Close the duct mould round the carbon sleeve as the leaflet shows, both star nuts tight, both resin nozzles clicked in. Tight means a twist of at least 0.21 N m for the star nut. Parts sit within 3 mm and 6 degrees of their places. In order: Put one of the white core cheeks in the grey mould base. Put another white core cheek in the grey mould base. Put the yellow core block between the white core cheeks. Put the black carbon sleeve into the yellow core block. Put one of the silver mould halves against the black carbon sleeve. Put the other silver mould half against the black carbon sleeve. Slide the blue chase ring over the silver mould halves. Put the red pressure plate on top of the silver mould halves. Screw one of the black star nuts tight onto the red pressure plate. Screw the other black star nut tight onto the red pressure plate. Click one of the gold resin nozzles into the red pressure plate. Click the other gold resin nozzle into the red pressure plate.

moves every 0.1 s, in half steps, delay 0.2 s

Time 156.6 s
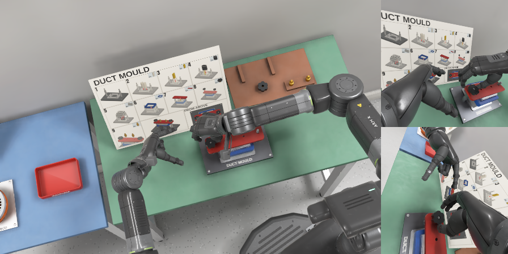C570 R475881373500600500404500528040t511518625i524572625m506573625r490541566l479539560e575835387 L450876366572567518524500403096t515511623i524398625m506395625r490460566l479461559e440852259

Rt506505500
Rt506506500
Rt506507500
Rt506507500
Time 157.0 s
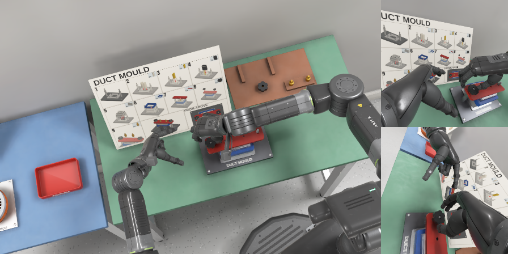C570 R475881373500600500404500528040t513518624i524573625m506573625r490541566l479539560e575835387 L450876366572567518525500403096t515511623i524398625m506395625r490460566l479461559e440852259

R499496496t506508499
R497496488500498500500t506508499
R495496477500496500500t506509499
R486496471501494502500
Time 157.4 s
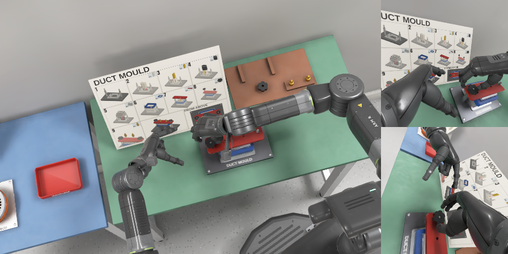C570 R475881373500600500404500528040t514518625i524573625m506573625r490541566l479539560e575835387 L450876366572567518524500403096t515511623i524398625m506395625r490460566l479461559e440852259

R478496474499494503500t506510499
R496496476t504511499
R532498477500496500500t501512498
R551498493500494500500t499508499
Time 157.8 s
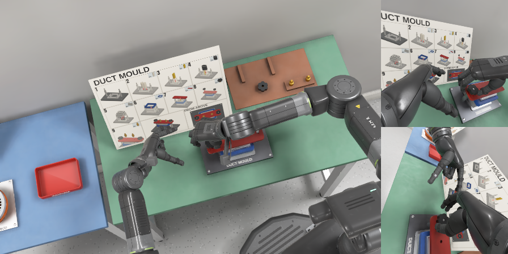C570 R473881368500600500403500524040t519518625i524573625m506573625r490541566l479539560e572835386 L450875366572567518524500403096t515511623i524398625m506395625r490460566l479461559e440852259

R543498518500494500500t496498500
R522498538500494500500t495493501
R515500545m500495499e521488510
R493500540500496500500m500494499e498486504
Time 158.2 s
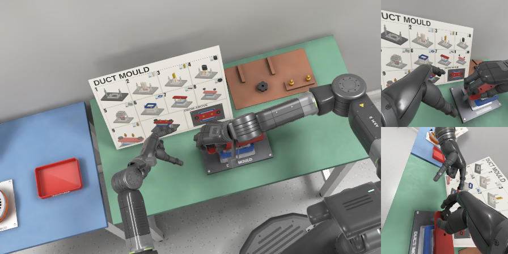C570 R479880367499600500402499521032t519528624i524573625m507577626r490541566l479539560e578836388 L450876366572567518525500403096t515511623i524398625m506395625r490460566l479461559e440852259

R463500527500496500500t499498500i499495499
R457498504500494500500i499495500m499500500
R480496484500494500500i500499500m500501500
R501496473500494500500
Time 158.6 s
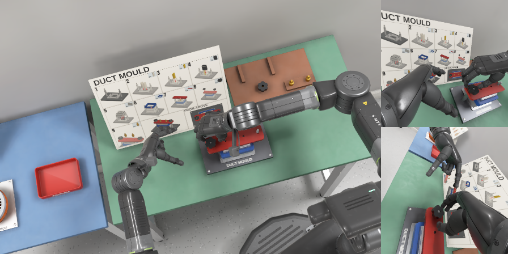C570 R477881374500600500402500518036t515522624i524573625m507572625r490541566l479539560e578834388 L450876366572567518525500403096t515511623i524398625m506395625r490460566l479461559e440852259

R504498466t504503500
R496498464500494500500t506503500
R485498467498494501500t508504500
R501496468498494501500t510506500
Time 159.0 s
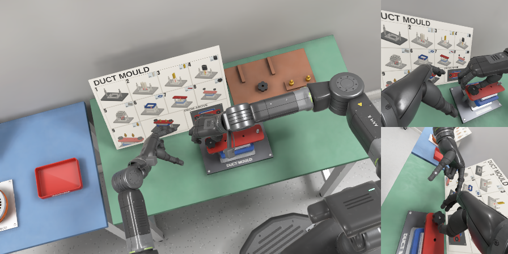C570 R474881371500600500401500514040t509518624i524572625m506573625r490541566l479539560e575834387 L450876366572567518524500403096t515511623i524398625m506395625r490460566l479461559e440852259

R534496471499496503500t512510500
R547496488499496503500t513513500
R536498519500496500500t501503500
R516498540500494500500t497499500
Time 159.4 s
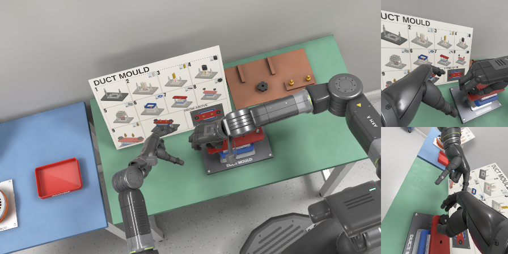C570 R475881366500600500400500510038t516519624i524572625m507573625r490541566l479539560e575835387 L450876366572567518525500403096t515511623i524398625m506395625r490460566l479461559e440852259

R509500551500494500500t495497500
R502500539500496500500m498493499
R490500511500496500500
R485498488502496499500i498494500m500499500
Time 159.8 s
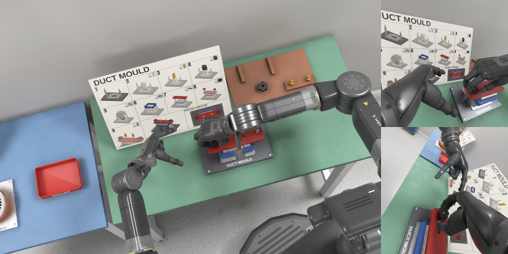C570 R479881371499600500400499505038t517522624i525576626m507575626r490541566l479539560e581834389 L449876366572567518525500403096t515511623i524398625m506395625r490460566l479461559e440852259

R490498478502494499500i499495500m500501500
R498498482500496500500i499498500
Ri500501500m500501500
hold
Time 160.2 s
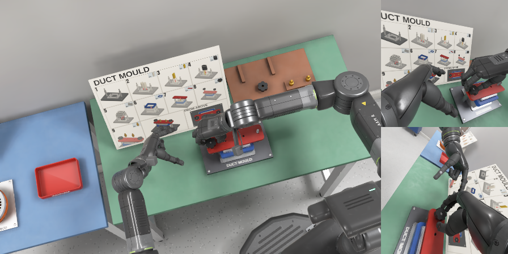C570 R477881371500600500400500502036t515521624i523572626m506572625r490541566l479539560e578834388 L450876366572567518524500403096t515511623i524398625m506395625r490460566l479461559e440852259

hold
Rt500503500i500496500m500497500
Rt500505500i500495500m500495500
Ri500494500
Rt500504500i500494500m500495500
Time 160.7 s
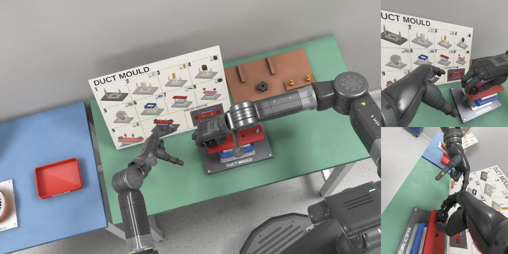C570 R477881370500600500400500501036t515521624i523572626m506573625r490541566l479539560e578835388 L450876366572567518524500403096t515511623i524398625m506395625r490460566l479461559e440852259

Rt500499500i500494500m500495500
Ri500499500m500498500
Rt501511497i499494498m500496498r500500498l500500499
Rt502523493i499490496m500492496r500500497l500500497
R504498499500504500500t503530490i498486495m500488495
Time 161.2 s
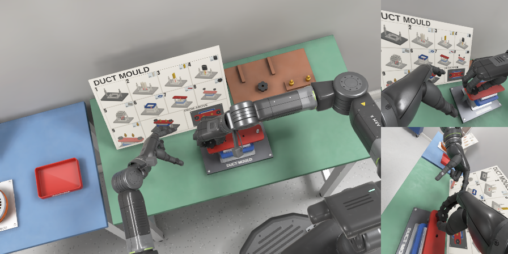C570 R477881370500600500400500501029t515523624i524566626m506567626r490541566l479539560e578835388 L450876366572567518525500403096t515511623i524398625m506395625r490460566l479461559e440852259

R505498497500516500500i498486495r500500497l501500497e496494501
R504496495500534500500t503527491i498485495r500500497l501501497
R504496495500556500500m499488495
R503498498500574500500t506526491r499500497l500500498
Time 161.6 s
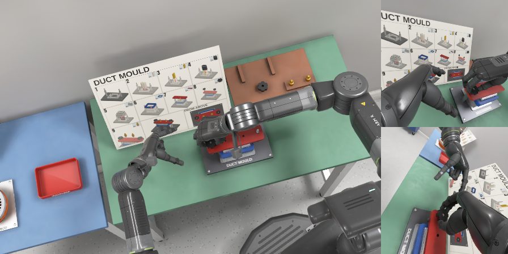C570 R477881370500600500400500508024t513527624i524566625m506566625r491541563l479539556e578834388 L450876366572567518524500403096t515511623i524398625m506395625r490460566l479461559e440852259

R503498498500584500500t509526492m499487495r499500497l500500498
R504498499500590500500
R504496499500590500500t512526492r500501497l500501498
R503496501502584499500e437508465
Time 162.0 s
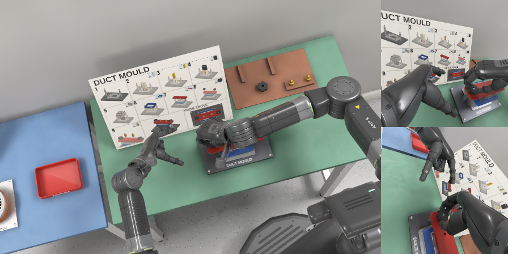C570 R477881369500600500416500554023t509528623i525565625m506566625r490540559l479539553e574836386 L450876366572567518525500403096t515511623i524398625m506395625r490460566l479461559e440852259

R504498499502568499500t516525491i496485495m500486494
R504496499502550499500t518525491r500501499l500501499
R504496499500528500500t520525491
Rt521526491r500501499l500501499
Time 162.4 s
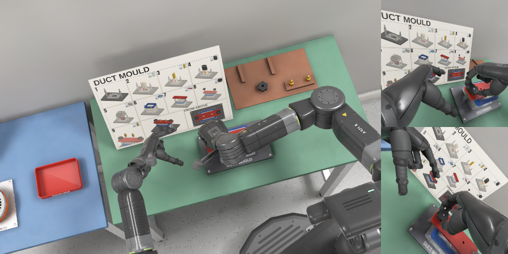C570 R477881369499600500453499588021t505529623i526564625m506567625r490541557l479540552e563839380 L449876366572567518525500403096t515511623i524398625m506395625r490460566l479461559e440852259

hold
Rt523526490i495485495m498485494r500501499
hold
hold
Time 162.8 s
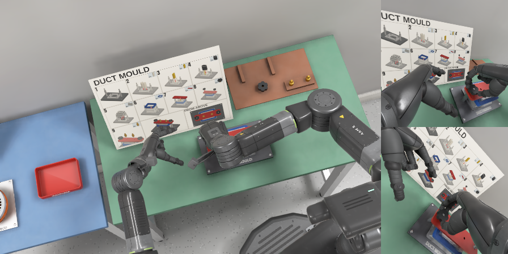C570 R477881369499600500459499591022t506529623i526565625m507567625r490542556l478541551e561840378 L450876366572567518524500403096t515511623i524398625m506395625r490460566l479461559e440852259

Rt519526490m500486494
Rt511512498i498492498m500493498
R506496501499504498500t499500500i501500500m501500500
Rt500499500i500501500m500501500
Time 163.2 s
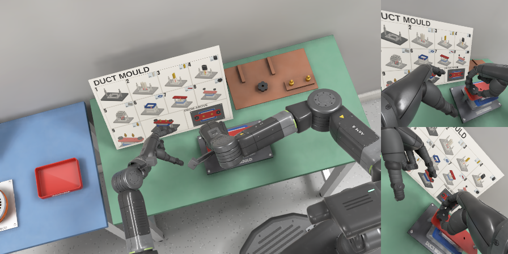C570 R477881369499600500459499591022t507529623i525565625m505567625r490543556l478542551e561840378 L450876366572567518524500403096t515511623i524398625m506395625r490460566l479461559e440852259

R504496499t500499500i499502500m500502500
R503496498500502500500t501498500i499502500m500502500
R503492501t501497500i499502500m500503500
R503474501t505489501i499508500m500508500r500499502l500499501
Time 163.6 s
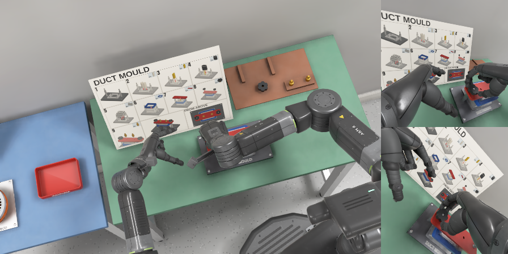C570 R477881370500600500460500592027t506527623i526568626m506569625r490543556l478542551e561839378 L450876366572567518525500403096t515511623i524398625m506395625r490460566l479461559e440852259

R510456508500496500500t506486501i500515499m500513500r500498506l500498505
R534460538500478500500t506488501i498514499r500499505l500499504e548474538
R562478577500460500500t504494501i498507500m500506500r500499503l500500505e604478561
R583502606500446500500t503498500i498500500r500500502l501499504e642486565
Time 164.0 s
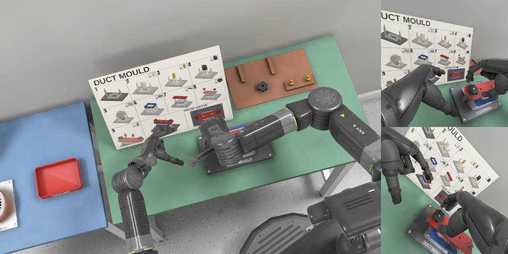C570 R478875371500600500459500591048t511516624i526579625m506579626r490541559l478540553e560838379 L450876366572567518524500403096t515511623i524398625m506395625r490460566l479461559e440852259

R591516615498440501500r500500502l501499504e658494552
R594522615498438501500r500500502e656494535
R593522614498438501500r500500502e643490519
R591522615501438502500r500500502l500500501e624486508
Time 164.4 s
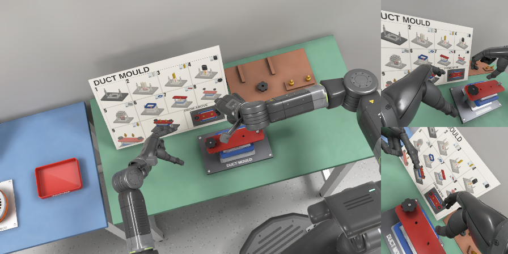C570 R493876391500600500429500571055t514512624i523582625m506582626r490541563l479539558e584834390 L450876366572567518524500403096t515511623i524398625m506395625r490460566l479461559e440853259

R591524615501440502500r500500502
R586522611501442502500e571482499
R581520602499446503500r500499501e544488498
R562528581501454502500
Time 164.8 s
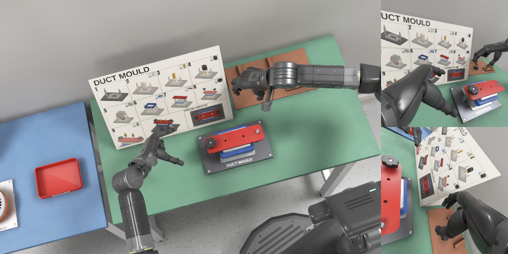C570 R511881413500600500407500536055t515512624i523582625m506582626r490541565l479539560e609832393 L450876366572567518525500403096t515511623i524398625m506395625r490460566l479461559e440852259

R544542553500464500500
R520544523500474500500
R509532506500486500500
R502516499
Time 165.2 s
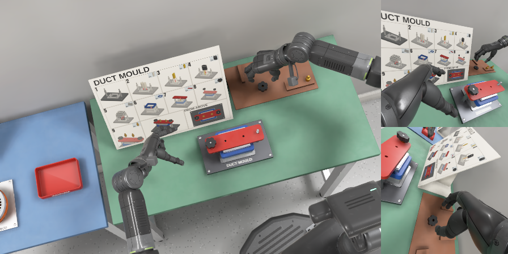C570 R522888428500600499400500508055t515512624i523582625m506582626r490540566l479539560e614832392 L450876366572567518525500403096t515511623i524398625m506395625r490460566l479461559e440852259

R501506497502498499500
R501500497
hold
hold
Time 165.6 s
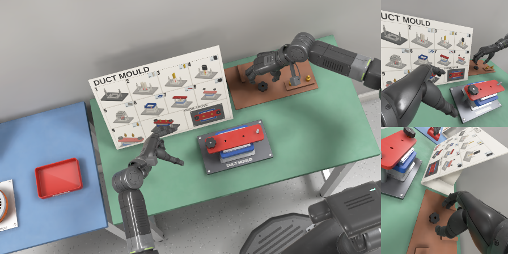C570 R522892428500600500400500504055t515512624i523582625m506582626r490540566l479539560e613835391 L450875366572567518525500403096t515511623i524398625m506395625r490460566l479461559e440852259

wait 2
R501498497
hold
R499498498
hold
R501498497
hold
R501502497t500504500i500496500m501496500
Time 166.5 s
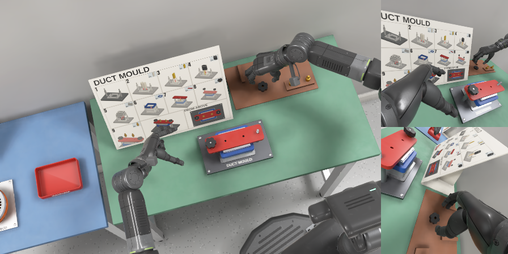C570 R522892428500600500400500504055t515512624i523582625m506582626r490540566l479539560e613835391 L450876366572567518525500403096t515511623i524398625m506395625r490460566l479461559e440852259

R502514499t500505500i500495500m501495500
R502530499i500495500m500495500
R502540499t500504500i500495500m500494500
R502542499500498500500t500504500i500496500m500494500
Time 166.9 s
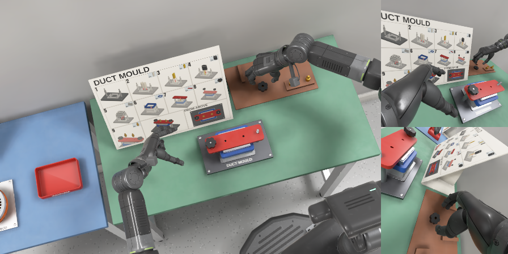C570 R522893428500600500400500504050t515514624i523579625m507579626r490540566l479539560e612835391 L450875366572567518524500403096t515511623i524398625m506395625r490460566l479461559e440852259

R500536500t500504500i500496500m500494500
R501532497t500504500i500496500m500494500
R501520497t500504500i500496500m500494500
R502510499t500504500i500496500m500494500
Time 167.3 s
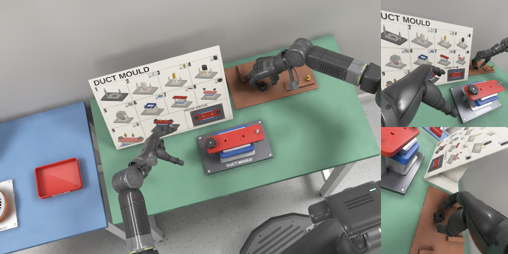C570 R522901428500600500400500503039t515519624i523574625m506572626r490540566l479539560e611839390 L450876366572567518525500403096t515511623i524398625m506395625r490460566l479461559e440852259

Rt500504500i500496500m500494500
Rt500505500i500496500m500494500
Rt500499500i500496500m500499499
Rt500499500i500496500m500500499
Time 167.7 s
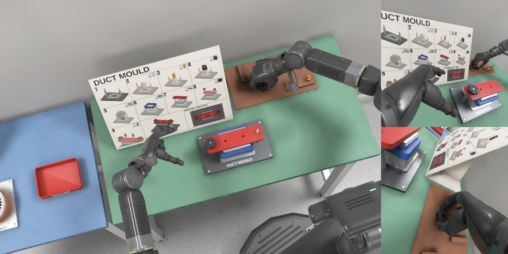C570 R522904428500600500400500503030t515523625i523569625m506566626r490540566l479539560e610841390 L450875366572567518525500403096t515511623i524398625m506395625r490460566l479461559e440852259

Rt500504499i501500500m500497499
Rt501512498i500499500m500494499r500500499l500500499
Rt501519496i499496498m499491497r500500497l501500497
Rt502520495i499492498m499489496
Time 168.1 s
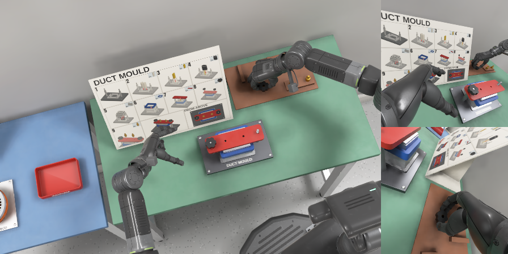C570 R522904428500600500400500503029t515521625i524566625m507565625r490540566l479539560e610841390 L450876366572567518525500403096t515511623i524398625m506395625r490460566l479461559e440852259

Rr500500497
Rt501518495i499492498r500500497l501500497
R502494499
R502490499r500500497
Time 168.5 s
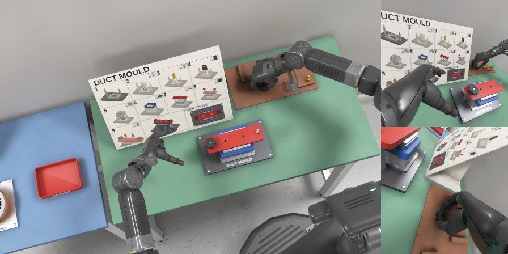C570 R522904428500600500400500503026t516525624i524566625m506565626r491540563l479539557e610841390 L450876366572567518525500403096t515511623i524398625m506395625r490460566l479461559e440852259

R502478499r500500497l500500498
R501470497
R502464499
R502470499r499501499l500501498e506480506
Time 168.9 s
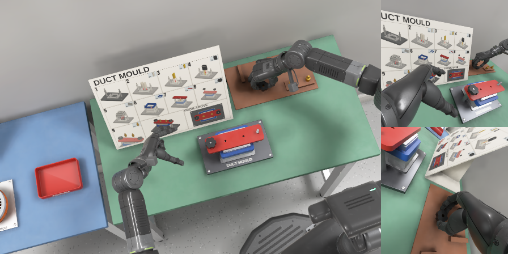C570 R522903428500600500400500503026t516525624i524566625m506565626r491540559l479539554e610840390 L450876366572567518524500403096t515511623i524398625m506395625r490460566l479461559e440852259

R502480499
R501492497
Rr500501499l500501499
hold
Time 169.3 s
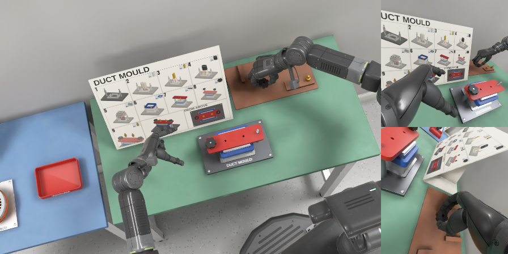C570 R522897428500600500400500503026t516525624i524566625m506565626r490540558l479540552e612837391 L450876366572567518525500403096t515511623i524398625m506395625r490460566l479461559e440853259

hold
R499490484t500518496r500502499l500501500
R496478464501498502500
R491458432501496502500
R487442403501494502500
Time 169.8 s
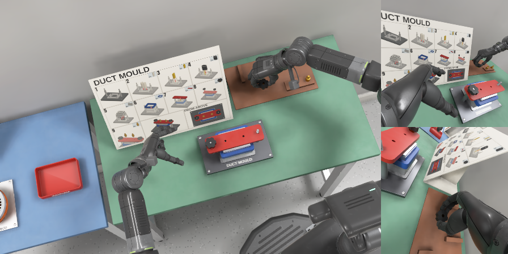C570 R521896426500600500400500503026t515524624i524566625m506565626r490542556l478541551e612837391 L450876366572567518525500403096t515511623i524398625m506395625r490460566l479461559e440853259

R483430382500494500500
R482426376500494500500
R482428376500492500500
R481428379500492500500
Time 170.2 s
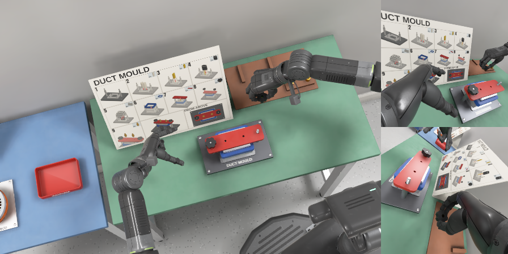C570 R519885408499600501400499499026t515524625i524566625m506565626r490543556l478542551e618833391 L450875366572567518524500403096t515511623i524398625m506395625r490460566l479461559e440853259

R484438394500494500500
R487450413498496501500
R492474441498496501500t500518495m500488495e486488504
R496496464
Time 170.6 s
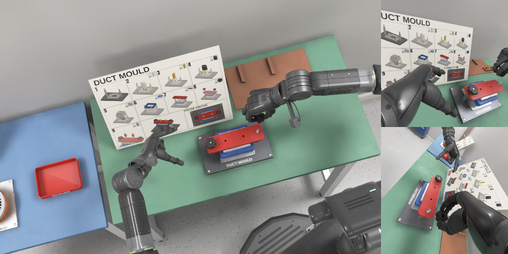C570 R515873386499600502400499495026t515524625i524566625m506565626r490543556l478542551e618829392 L450876366572567518524500403096t515511623i524398625m506395625r490460566l479461559e440853259

R499512484500498500500
R500516493
R501510497
R502506499
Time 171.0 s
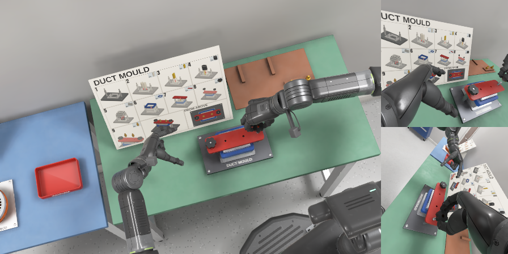C570 R514872379499600501400499493026t515524625i524566625m507564626r490543556l478542551e616828393 L450876366572567518524500403096t515511623i524398625m506395625r490460566l479461559e440852259

R502502499
hold
R503500501
hold
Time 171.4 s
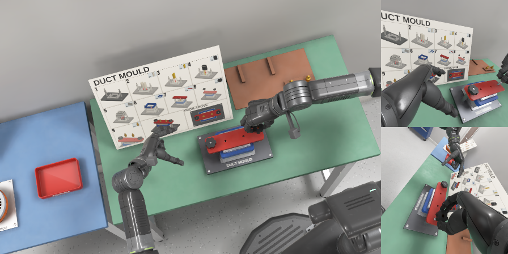C570 R514874379499600501400499493026t515524625i524566625m507564626r490543556l478542551e616829393 L450876366572567518524500403096t515511623i524398625m506395625r490460566l479461559e440852259

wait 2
R502500499499504498500
R502502499499508498500
R502504499
R502504499
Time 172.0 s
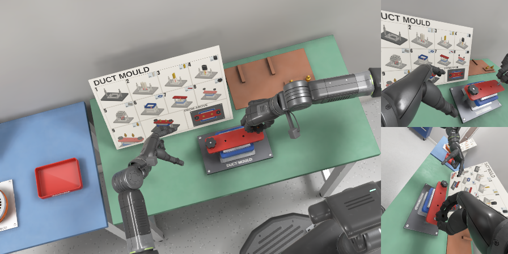C570 R514874379499600501400499495026t515524625i524566625m507564626r490543556l478542551e616829393 L450876366572567518525500403096t515511623i524398625m506395625r490460566l479461559e440852259

R502506499t502518495i499493498
R502506499
R502506499
R502506499
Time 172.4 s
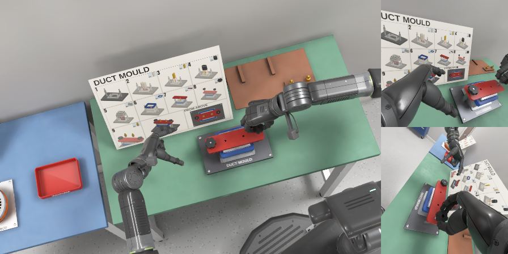C570 R514876379499600501400499497026t515524625i523566625m507564626r490543556l478542551e616829392 L450876366572567518525500403096t515511623i524398625m506395625r490460566l479461559e440852259

R502510499
R502514499
R502516499
R502512499502502499500
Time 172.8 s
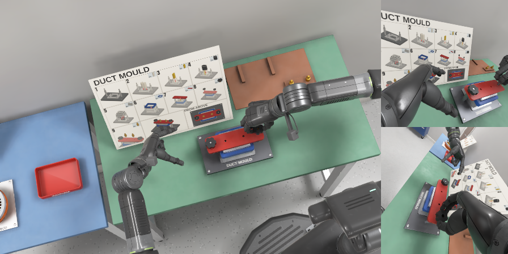C570 R514878379499600501400499497026t515524624i523566625m507564626r490543556l478542551e616830392 L450876366572567518525500403096t515511623i524398625m506395625r490460566l479461559e440852259

R502506499500512500500
R502502499500526500500
R503502501500548500500
R503502501502568499500
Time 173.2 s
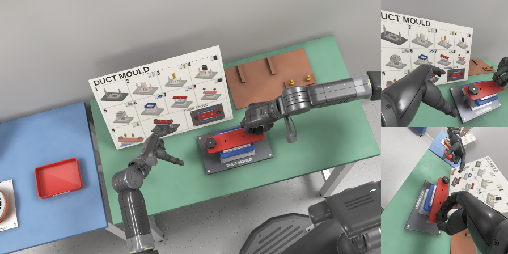C570 R514880379500600501400500502026t515524624i523565625m507564626r490543556l478542551e616832392 L450875366572567518525500403096t515511623i524398625m506395625r490460566l479461559e440852259

R503500501500584500500
R503500501500590500500e451526498
R503500501500588500500
R503500501502578499500
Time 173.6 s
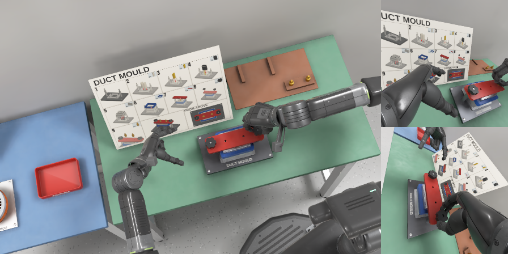C570 R514880380500600501411500547026t515524624i523565625m507564626r490543556l478542551e613835391 L450876366572567518525500403096t515511623i524398625m506395625r490460566l479461559e440852259

R502500499502560499500
R502500499502540499500
R502500499500520500500
hold
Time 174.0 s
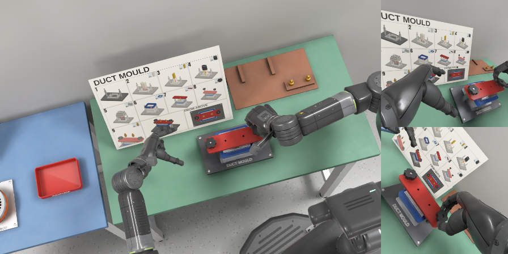C570 R514880380500600501443499582026t515524624i523565625m507564626r490543556l478542551e602840391 L450876366572567518524500403096t515511623i524398625m506395625r490460566l479461559e440853259

hold
R505498497t501514497i500496499m499491496
R507498496498500501500t500505499i500499500m500497499
R508498497498498501500t500499500i500501500m500501500
R509498499498496501500t500498500
